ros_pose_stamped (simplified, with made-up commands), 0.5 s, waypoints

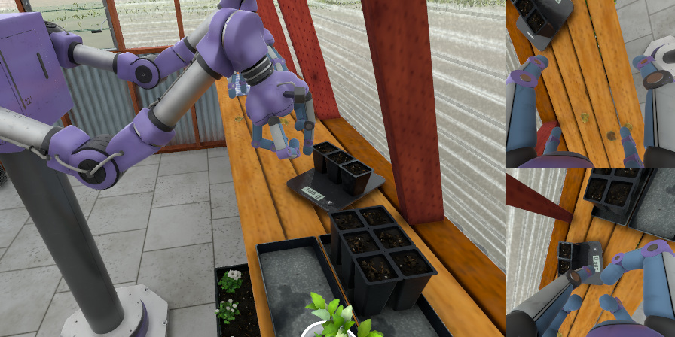R 813 -344 1156, 49 -6 -87, -80 35 -48, 16, tips 0 -1 179, 34 0 132, 0 34 132, -34 0 132. L 758 54 1176, 14 -27 -95, -86 -52 2, 195, tips 0 110 179, 110 0 179, 0 -110 179, -110 0 179. Camera 669 -940 1484, 4 85 -53, 100 -8 -4
right_pose: {position: {x: 0.8132, y: -0.3442, z: 1.1558}, orientation: {x: -0.542, y: 0.800, z: -0.170, w: 0.193}}
right_gripper: {position: 0.0157}
right_thumb: {thumb_x: 0.0000, thumb_y: -0.0010, thumb_z: 0.1790}
right_index: {index_x: 0.0338, index_y: 0.0003, index_z: 0.1323}
right_middle: {middle_x: -0.0002, middle_y: 0.0342, middle_z: 0.1323}
right_ring: {ring_x: -0.0344, ring_y: -0.0001, ring_z: 0.1321}
left_pose: {position: {x: 0.7581, y: 0.0535, z: 1.1762}, orientation: {x: 0.861, y: -0.485, z: 0.129, w: 0.082}}
left_gripper: {position: 0.1954}
left_thumb: {thumb_x: 0.0000, thumb_y: 0.1098, thumb_z: 0.1788}
left_index: {index_x: 0.1099, index_y: 0.0000, index_z: 0.1788}
left_middle: {middle_x: 0.0000, middle_y: -0.1099, middle_z: 0.1788}
left_ring: {ring_x: -0.1099, ring_y: 0.0000, ring_z: 0.1788}

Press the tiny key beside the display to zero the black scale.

right_pose: {position: {x: 0.8039, y: -0.3436, z: 1.1729}, orientation: {x: -0.543, y: 0.801, z: -0.167, w: 0.189}}
right_gripper: {position: 0.0151}
right_thumb: {thumb_x: 0.0000, thumb_y: -0.0016, thumb_z: 0.1794}
right_index: {index_x: 0.0344, index_y: 0.0003, index_z: 0.1329}
right_middle: {middle_x: -0.0002, middle_y: 0.0348, middle_z: 0.1332}
right_ring: {ring_x: -0.0344, ring_y: -0.0001, ring_z: 0.1323}
left_pose: {position: {x: 0.7580, y: 0.0536, z: 1.1762}, orientation: {x: 0.861, y: -0.485, z: 0.129, w: 0.081}}
